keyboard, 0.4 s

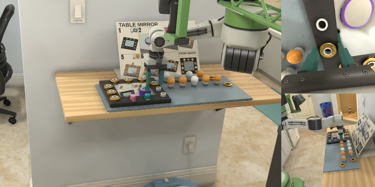R 101 685 1642, 0 100 0, -96 0 -29, 50. Base. Camera 730, 2 41 91, 100 -5 0

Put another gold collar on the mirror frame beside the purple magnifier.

> d34 r51 w19 e4
